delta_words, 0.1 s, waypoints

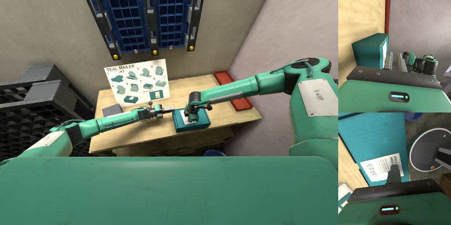R 136 662 364, 0 100 0, 17 0 -99, 0. L 27 634 430, 98 2 21, 3 -100 -5, 13. Base. Head 0 57. Camera 757, 0 84 54, 100 0 0

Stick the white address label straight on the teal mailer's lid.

R left 2 up 15 away 16 tipaway 0 open 26 L left 19 up 17 near 4 tipaway 0 close 1 B500500500
